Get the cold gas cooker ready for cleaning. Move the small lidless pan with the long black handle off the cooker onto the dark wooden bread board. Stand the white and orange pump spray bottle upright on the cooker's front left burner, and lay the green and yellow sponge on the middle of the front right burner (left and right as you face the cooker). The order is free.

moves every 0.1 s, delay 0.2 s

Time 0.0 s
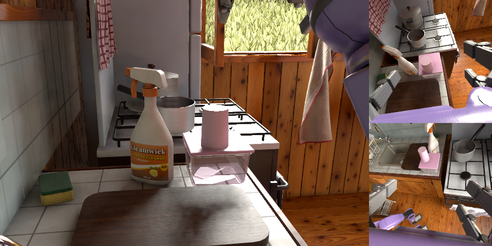C517 R598497492433564462483536592128e685523543 L533500404487558580598497518128e555535311

hold
L495503500
L488507500500499500500
L477512500500498499500
L466518500499497499500
L459523500499496498500
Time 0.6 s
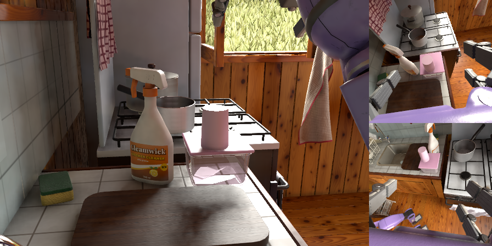C517 R598497492433564462483536592128e685523543 L528503404486558580598497519128e556537311

L455525500499494498500
L453525500499493498500
L452526500499493498492
L452526500499493498500
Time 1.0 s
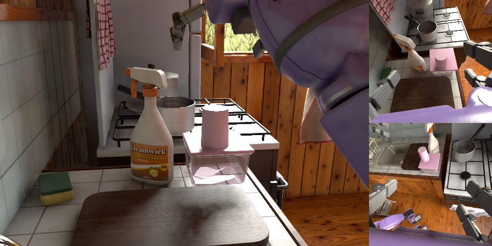C517 R598497492433564462483536592128e685523543 L509514404483560578596494526128e556539312

L452525501499492498485
L453525501499492498500
L453526500499492498478
L453526500499491498500e491501511
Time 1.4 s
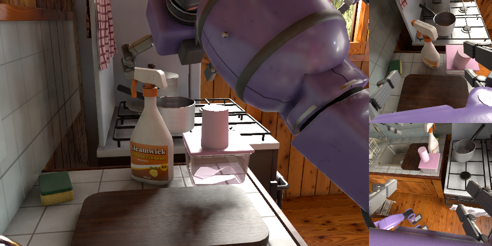C517 R598497492433564462483536592128e685523543 L488525404478562575593490536121e553537314

L453526500499491498492
L453526501499491498500
L452525501499492498492
L453526502500492498500
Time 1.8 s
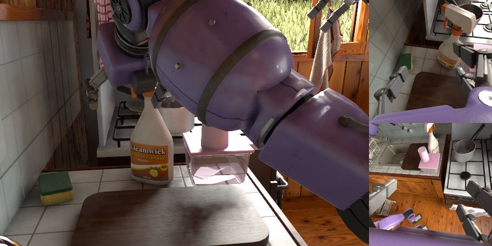C517 R598497492433564462483536592128e685523543 L467537404471564571587487547098e548536320

L455528503500492499494
L457531504500493499500
L458532506499493499500
L462534509499494499500e485508535
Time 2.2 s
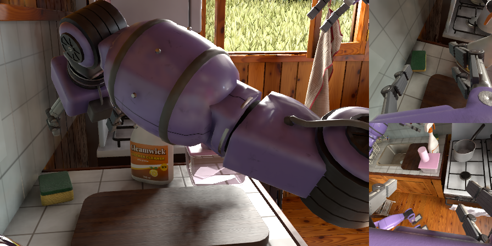C517 R598497492433564462483536592128e685523543 L447550405467566568582484555086e541537331

L467534511500495499500e487509536
L477530512e491508528
L487522510e496506517
L495512506e499505508
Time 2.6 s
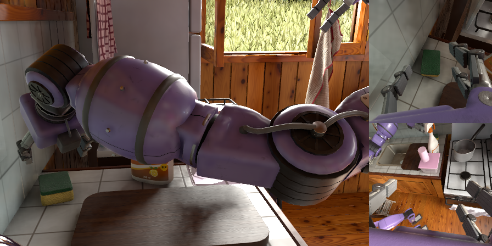C517 R598498492433564462483536592128e685523543 L433565410465567565578482560086e535540346

L499503503
hold
L500500500
hold
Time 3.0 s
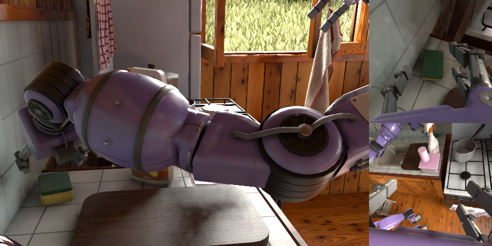C517 R598497492433564462483536592128e685523543 L432568411464567565578483561086e534541348

L499504502
L497511506500500500497
L496518510
L495522512500500500496
L495524512
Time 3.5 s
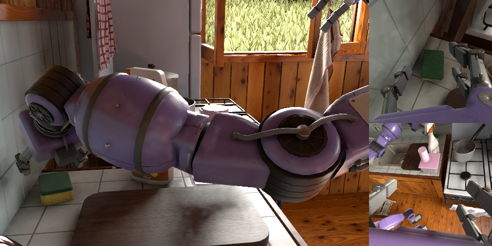C517 R598497492433564462483536592128e685523543 L431571413464567565578483561086e534542351

L495523512
L496520511
L497516509
L498509505
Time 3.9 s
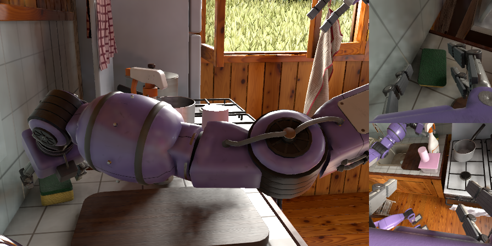C517 R598497492433564462483536592128e685523543 L429581418464567565578483561082e533545358

L499504501
L500501500
L500500500500499500470
hold
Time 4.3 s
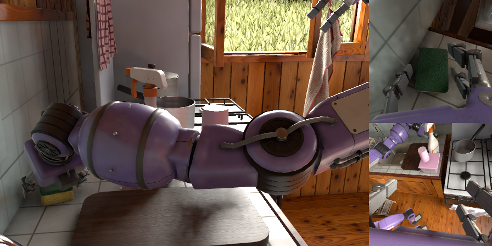C517 R598497492433564462483536592128e685523543 L428585420464567565578483561082e533545360

hold
hold
hold
hold
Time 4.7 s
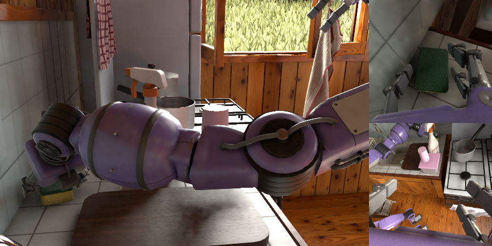C517 R598497492433564462483536592128e685523543 L428585420463567565577483561079e533545360

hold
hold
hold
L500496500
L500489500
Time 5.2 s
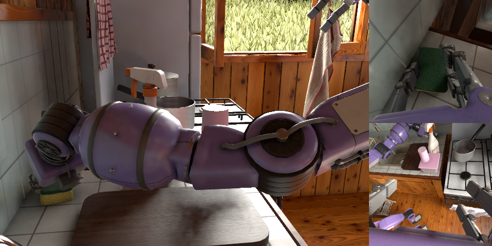C517 R598497492433564462483536592128e685523543 L429585420463567565577483561052e533545359

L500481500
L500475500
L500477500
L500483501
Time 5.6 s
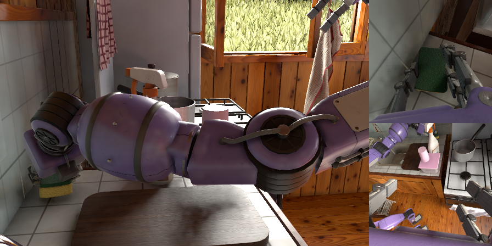C517 R598497492433564462483536592128e685523543 L429577420463567565577483561055e532543358

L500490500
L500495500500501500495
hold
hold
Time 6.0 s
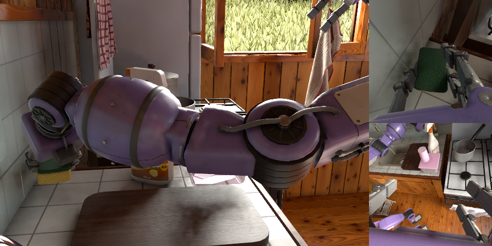C517 R598497492433564462483536592128e685523543 L429572420464567565577483561056e532540357

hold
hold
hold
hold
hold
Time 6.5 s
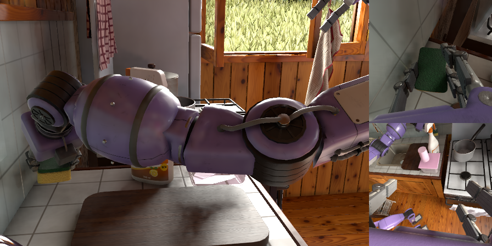C517 R598497492433564462483536592128e685523543 L429572420464567565578483561052e532540357

Le500496497
Le499489492
Le498485490
Le498485490
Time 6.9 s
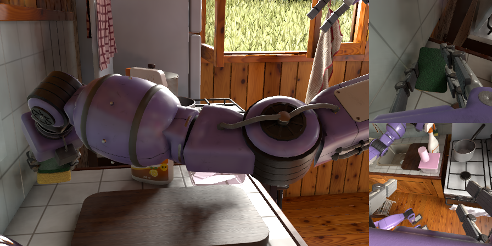C517 R598497492433564462483536592128e685523543 L429572420464567565578483561052e531538356

Le498485492
Le498485493
Le498484494
Le498485496
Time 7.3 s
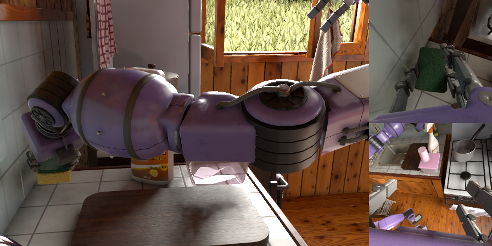C517 R598497492433564462483536592128e685523543 L428572420463567565578483561052e530531352

Le498485497
Le498485498
Le498485498
Le498486499
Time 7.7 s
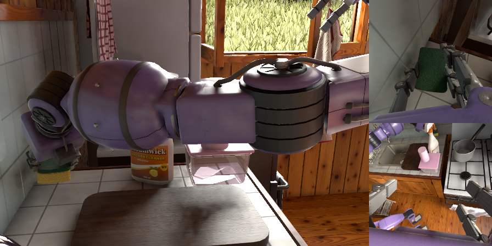C517 R598497492433564462483536592128e685523543 L429572420464567565578483561052e530525350

hold
hold
hold
L500501500
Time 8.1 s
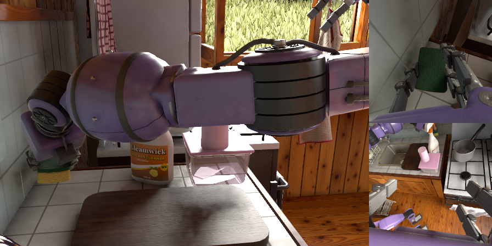C517 R598497492433564462483536592128e685523543 L429572420464567565578483561052e529521350

hold
L500498500
L500488500
L502476502
L506463506
L510453511
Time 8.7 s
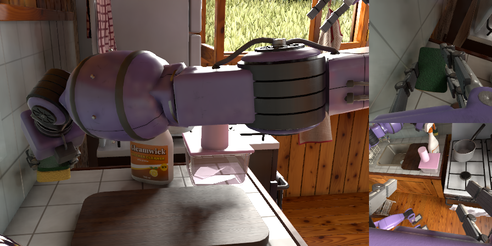C517 R598497492433564462483536592128e685523543 L429569420464567565578483561052e529519349

L513449514
L515450515
L516451516500501500500
L518451517
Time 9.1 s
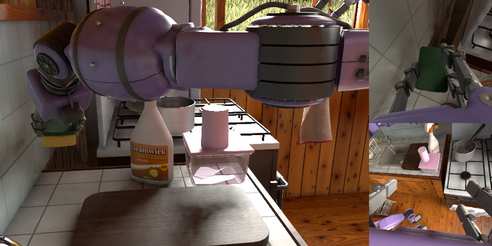C517 R598497492433564462483536592128e685523543 L433548425463567565578483561052e530508345

L520451518500501500500
L522453519
L525456521500501499500e502480502
L528460524500502499500
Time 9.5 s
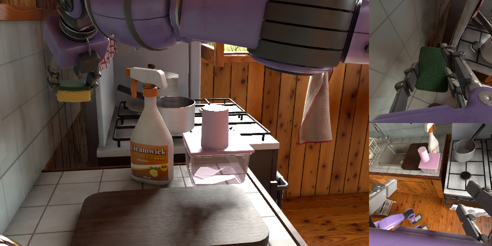C517 R598497492433564462483536592128e685523543 L442527433464567565578484560052e531499344

L531466529
L534475533501501500500
L536486537
L536495540500502500500
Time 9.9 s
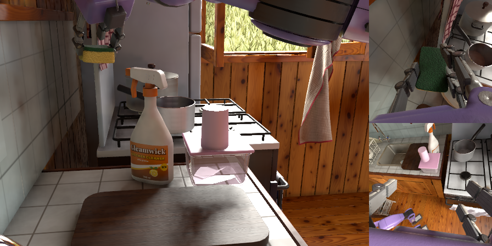C517 R598497492433564462483536592128e685523543 L454510445465567565579483559052e532493346

L534503543
L532508544
L531512545500502500500
L529513545e493503526
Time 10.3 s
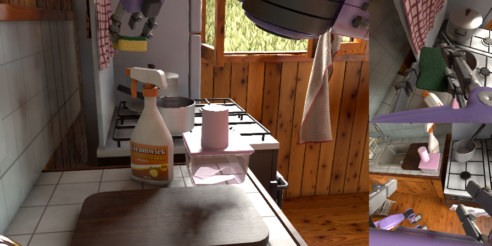C517 R598497492433564462483536592128e685523543 L470509463466567566580483558052e529493353

L527515546501501500500e494501528
L525515547501501500500e494504532
L523516547
L522515548500501500500
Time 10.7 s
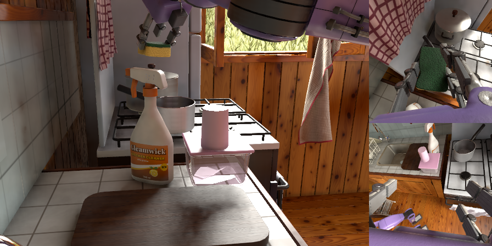C517 R598498492433564462483536592128e685523543 L482515483467567567581483557052e527495366

L522516548500502500500
L522516548
L522517547
L522517547501501500500e505505540
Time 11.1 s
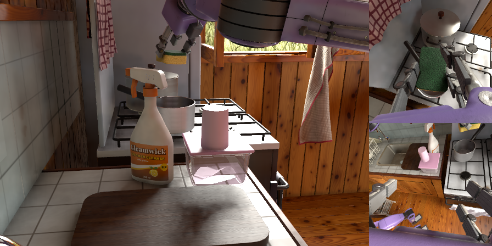C517 R598497492433564462483536592128e685523543 L492522504469567567582483555052e525499384

L521518547
L521518547500501501500
L522521546
L522520546501501500500
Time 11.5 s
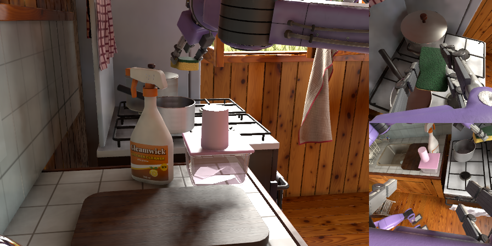C517 R598497492433564462483536592128e685523543 L502530525470567568582483554052e529502403

L521521546501501500500
L521522545
L521523545
L521524544500501500500
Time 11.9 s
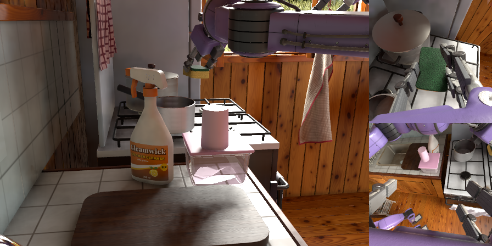C517 R598497492433564462483536592128e685523543 L511539546471567568583483553052e537507423

L520526543
L518529541
L516534535501500501500
L512535526
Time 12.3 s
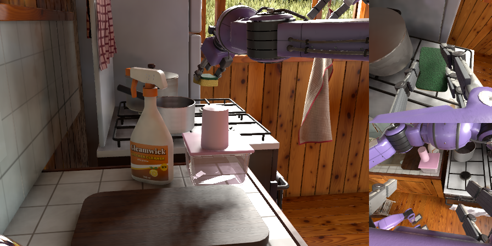C517 R598497492434565462483536592128e685523543 L521550566472568568584483552052e552512443

L505532514
L501526505
L498519500
L499513500500500500536
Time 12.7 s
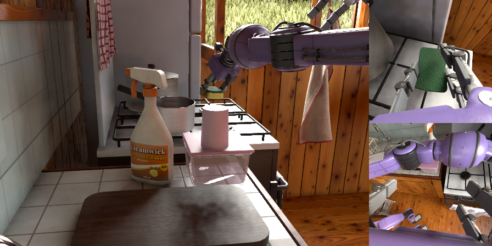C517 R598497493433564462483536592128e685523543 L525565575471567568584483552052e564519451

L499507500
hold
hold
hold
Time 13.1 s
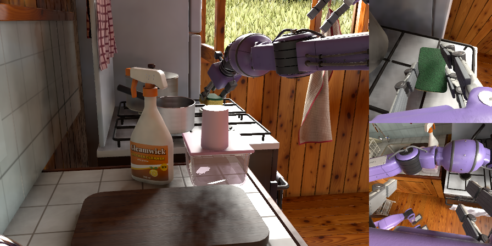C517 R598497492433564462483536592128e685523543 L525569575471567568584483552052e565521452

hold
hold
hold
hold
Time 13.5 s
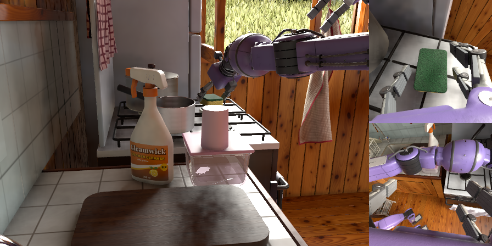C517 R598497492433564462483536592128e685523543 L525569575471567568584483552088e565521452

hold
L500490499
L500479497
L497468488500499500500
L495464476500497501500
L492464465501496501500
